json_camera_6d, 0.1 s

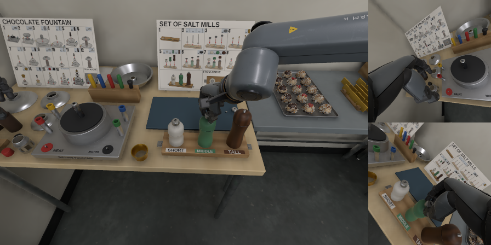R 73 -23 515, -1 66 75, -31 -71 63, 17, tips 16 30 123, 25 63 124, 6 63 124, -13 40 62. L -444 -46 424, -1 66 75, 46 67 -58, 56, tips 17 -10 124, 27 -83 125, 6 -83 124, -13 -40 66. Base. Head 0 49. Camera 1394, 0 -66 -75
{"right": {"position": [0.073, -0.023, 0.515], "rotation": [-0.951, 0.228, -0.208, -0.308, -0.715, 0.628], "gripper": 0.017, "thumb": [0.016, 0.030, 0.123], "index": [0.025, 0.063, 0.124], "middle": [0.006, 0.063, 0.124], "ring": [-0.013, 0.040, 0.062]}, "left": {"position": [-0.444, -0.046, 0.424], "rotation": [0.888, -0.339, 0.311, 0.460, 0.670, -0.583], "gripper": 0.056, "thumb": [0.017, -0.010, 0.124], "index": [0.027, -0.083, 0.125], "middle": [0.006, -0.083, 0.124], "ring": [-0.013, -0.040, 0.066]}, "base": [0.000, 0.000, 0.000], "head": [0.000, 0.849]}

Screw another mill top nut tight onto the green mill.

{"right": {"position": [0.071, -0.024, 0.515], "rotation": [-0.994, -0.082, 0.066, 0.105, -0.747, 0.656], "gripper": 0.002, "thumb": [0.019, 0.046, 0.118], "index": [0.024, 0.054, 0.121], "middle": [0.006, 0.058, 0.122], "ring": [-0.013, 0.040, 0.059]}, "left": {"position": [-0.445, -0.046, 0.425], "rotation": [0.888, -0.339, 0.310, 0.460, 0.669, -0.584], "gripper": 0.056, "thumb": [0.017, -0.010, 0.124], "index": [0.027, -0.082, 0.125], "middle": [0.006, -0.083, 0.124], "ring": [-0.013, -0.040, 0.066]}, "base": [0.000, 0.000, 0.000], "head": [-0.001, 0.849]}
